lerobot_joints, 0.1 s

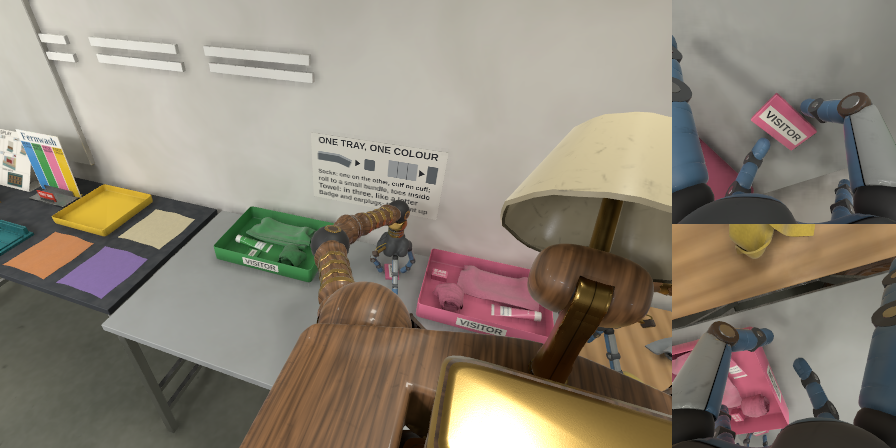R joints 58 94 -95 123 90 -83 -56, 572 -246 996, 0 0 -100, -50 86 0, 46, tips 0 -33 179, 146 0 158, 0 33 179, -146 0 157. L joints 34 81 -102 55 89 -75 -50, 859 340 823, 0 0 -100, -31 95 0, 68, tips 0 44 179, 146 0 157, 0 -44 179, -144 0 159. Torso joints 321. Base. Camera -303 141 1908, 75 28 -60, 35 -94 -1
{"right_j1.pos": 58.2, "right_j2.pos": 94.2, "right_j3.pos": -95.0, "right_j4.pos": 122.9, "right_j5.pos": 90.4, "right_j6.pos": -83.3, "right_j7.pos": -55.8, "right_grip.pos": 24, "right_thumb_x.pos": 0.0, "right_thumb_y.pos": -33.0, "right_thumb_z.pos": 178.6, "right_index_x.pos": 145.7, "right_index_y.pos": -0.2, "right_index_z.pos": 157.9, "right_middle_x.pos": 0.3, "right_middle_y.pos": 32.7, "right_middle_z.pos": 179.0, "right_ring_x.pos": -146.1, "right_ring_y.pos": 0.0, "right_ring_z.pos": 157.5, "left_j1.pos": 33.8, "left_j2.pos": 80.5, "left_j3.pos": -101.7, "left_j4.pos": 54.9, "left_j5.pos": 88.6, "left_j6.pos": -74.8, "left_j7.pos": -49.9, "left_grip.pos": 35, "left_thumb_x.pos": 0.0, "left_thumb_y.pos": 43.9, "left_thumb_z.pos": 179.0, "left_index_x.pos": 146.3, "left_index_y.pos": 0.0, "left_index_z.pos": 157.2, "left_middle_x.pos": -0.1, "left_middle_y.pos": -43.6, "left_middle_z.pos": 178.9, "left_ring_x.pos": -144.3, "left_ring_y.pos": -0.4, "left_ring_z.pos": 159.2, "t1.pos": 321.3, "forward.pos": 0.0, "left.pos": 0.0, "turn_left.pos": 0.0}

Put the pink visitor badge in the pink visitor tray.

{"right_j1.pos": 58.2, "right_j2.pos": 94.2, "right_j3.pos": -95.0, "right_j4.pos": 122.9, "right_j5.pos": 90.4, "right_j6.pos": -83.3, "right_j7.pos": -55.8, "right_grip.pos": 24, "right_thumb_x.pos": 0.0, "right_thumb_y.pos": -32.9, "right_thumb_z.pos": 178.5, "right_index_x.pos": 146.1, "right_index_y.pos": -0.2, "right_index_z.pos": 157.7, "right_middle_x.pos": 0.3, "right_middle_y.pos": 32.5, "right_middle_z.pos": 178.9, "right_ring_x.pos": -146.4, "right_ring_y.pos": 0.0, "right_ring_z.pos": 157.7, "left_j1.pos": 33.9, "left_j2.pos": 80.2, "left_j3.pos": -101.6, "left_j4.pos": 54.8, "left_j5.pos": 88.4, "left_j6.pos": -74.5, "left_j7.pos": -50.0, "left_grip.pos": 35, "left_thumb_x.pos": 0.0, "left_thumb_y.pos": 43.5, "left_thumb_z.pos": 179.0, "left_index_x.pos": 146.7, "left_index_y.pos": 0.0, "left_index_z.pos": 157.4, "left_middle_x.pos": -0.1, "left_middle_y.pos": -43.2, "left_middle_z.pos": 178.9, "left_ring_x.pos": -146.4, "left_ring_y.pos": -0.4, "left_ring_z.pos": 157.8, "t1.pos": 321.3, "forward.pos": 0.0, "left.pos": -0.1, "turn_left.pos": 0.0}
